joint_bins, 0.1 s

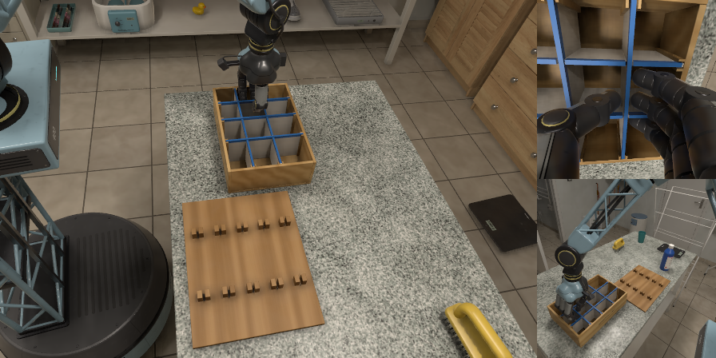R joints 27 37 37 116 -28 35 -57, 647 56 938, 1 11 -99, 10 99 11, 12, tips 0 -19 175, 30 17 177, 0 17 178, -30 17 178. Torso joints 534. Camera 385 -697 1610, 25 57 -79, 95 -30 8

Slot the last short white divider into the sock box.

128 127 129 128 129 129 128 20 128 128 128 128 128 128 128 128 128 128 128 128 128
